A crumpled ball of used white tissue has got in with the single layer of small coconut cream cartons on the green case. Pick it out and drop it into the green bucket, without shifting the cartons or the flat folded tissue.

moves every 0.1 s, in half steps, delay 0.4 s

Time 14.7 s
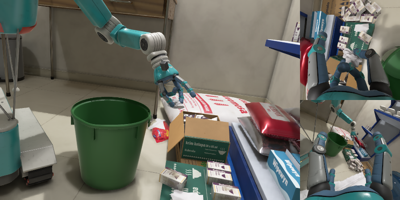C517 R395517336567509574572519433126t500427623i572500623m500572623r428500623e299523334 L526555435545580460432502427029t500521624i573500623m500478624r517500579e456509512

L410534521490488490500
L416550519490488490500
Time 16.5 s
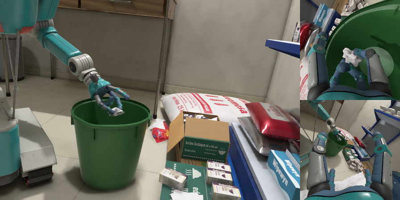C517 R395517336567509574572519433126t500427623i572500623m500572623r428500623e299523334 L477574448568562461450500413029t500521624i573500623m500478624r517500579e386510505

hold
hold
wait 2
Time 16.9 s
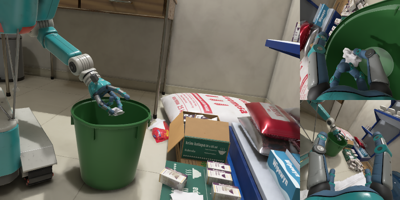C517 R395517336567509574572519433126t500427623i572500623m500572623r428500623e299523334 L477574448568562461450500413029t500521624i573500623m500478624r517500579e386510505

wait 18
L500496500t500509499i476500504m500489499r491500519
L500494500t500523498i467500500m500478498r455500542
L500492500t500534496i481500499m500468496r441500539
L500490500t500531498i503500497m500470498r435500524
L500486500t500525500i519500499m500474500r448500507e502494508
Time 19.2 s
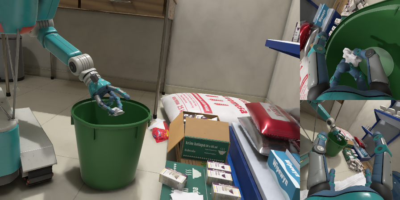C517 R395517336567509574572519433126t500427623i572500623m500572623r428500623e299523334 L477574448568562461450500413029t500521624i573500623m500478624r517500579e386510505

L500480502t500518502i524500499m500479501r464500501e502492510
L502468502t500511501m500485500r477500498e500490512
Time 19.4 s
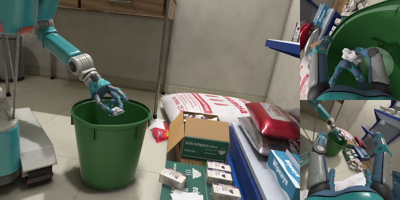C517 R395517336567509574572519433126t500427623i572500623m500572623r428500623e299523334 L477573448568562461450500413047t500530624i554500626m500470624r508500599e386510505

L508456500e502490514
L518438498t500503500r495500499e512492518
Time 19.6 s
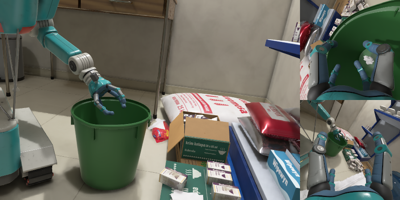C517 R395517336567509574572519433126t500427623i572500623m500572623r428500623e299523334 L477573448568562461450500413090t500553622i549500624m500450622r466500623e386510506

L528426496e524496524
L544422492t500501500e546506526
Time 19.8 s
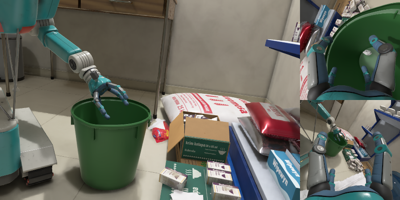C517 R395517336567509574572519433126t500427623i572500623m500572623r428500623e299523334 L477571448568562461450500413118t500567623i563500624m500435623r439500625e387509507

L560424491e566518523
L560438491e572522517
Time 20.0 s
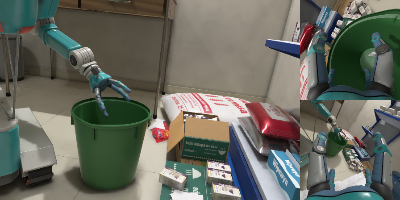C517 R395517336567509574572519433126t500427623i572500623m500572623r428500623e299523334 L478566448568562461450500413126t500571623i572500623m500428623r429500623e387508508

L554456490e566520511
L540472494e550514504
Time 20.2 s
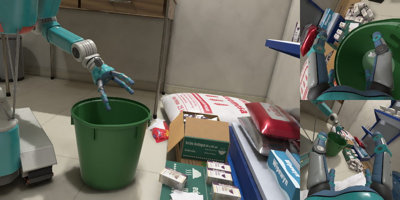C517 R395517336567509574572519433126t500427623i572500623m500572623r428500623e299524334 L481559447568562461450500413126t500573623i573500623m500427623r427500623e389507511

L528482496e532510502
L514492498e516506500
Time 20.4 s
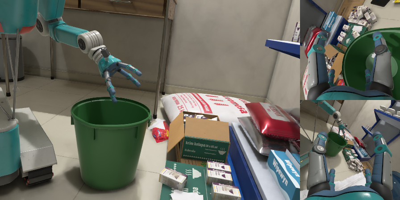C517 R395517336567509574572519433126t500427623i572500623m500572623r428500623e299523334 L487550446568562461450500413126t500573623i573500623m500427623r427500623e396509514

Le504502500
hold
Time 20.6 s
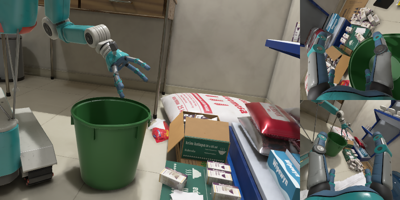C517 R395517336567509574572519433126t500427623i572500623m500572623r428500623e299523334 L493546445568562460450500413126t500573623i573500623m500427623r427500623e404511515

hold
hold
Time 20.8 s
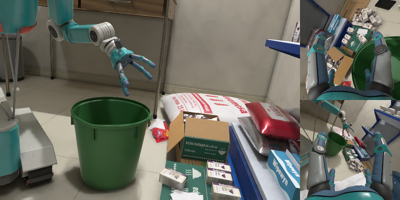C517 R395517336567509574572519433126t500427623i572500623m500572623r428500623e299523334 L496544444568562461450500413126t500573623i573500623m500427623r427500623e408512515

hold
hold
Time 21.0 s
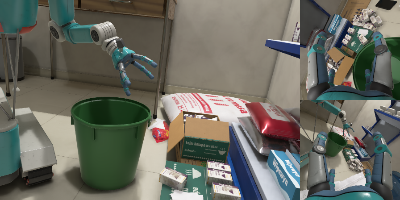C517 R395517336567509574572519433126t500427623i572500623m500572623r428500623e299523334 L497544444568562461450500413126t500573623i573500623m500427623r427500623e409512515

hold
hold
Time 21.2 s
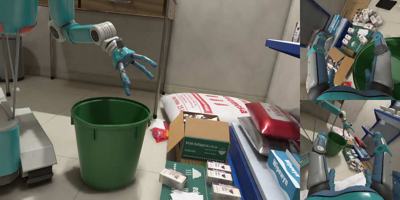C517 R395517336567509574572519433126t500427623i572500623m500572623r428500623e299523334 L497544444568562461450500413126t500573623i573500623m500427623r427500623e408512515

hold
hold
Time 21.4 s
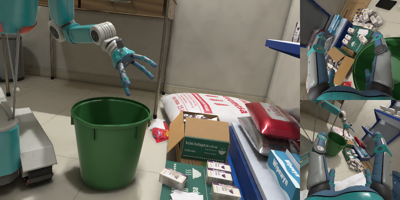C517 R395517336567509574572519433126t500427623i572500623m500572623r428500623e299523334 L497544444568562461450500413126t500573623i573500623m500427623r427500623e408512515

hold
hold
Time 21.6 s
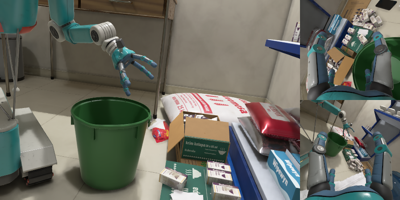C517 R395517336567509574572519433126t500427623i572500623m500572623r428500623e299523334 L497544444568562461450500413126t500573623i573500623m500427623r427500623e408512515

done
